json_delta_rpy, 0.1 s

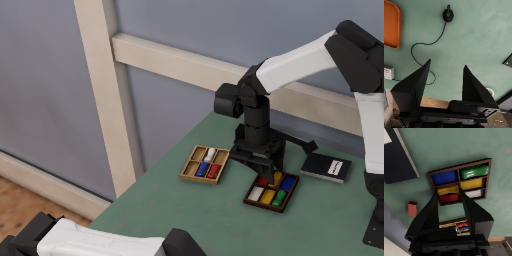R 326 -309 32, 0 1 -100, -1 100 1, 53. L 398 296 114, -5 0 -100, -3 100 0, 75. Camera -78 725 1002, 41 -69 -60, -89 -45 -9

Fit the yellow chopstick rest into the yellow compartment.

{"right": {"position": {"x": 0.1, "y": -0.5, "z": -0.3}, "rotation": {"roll": -0.3, "pitch": -0.1, "yaw": 0.2}}}
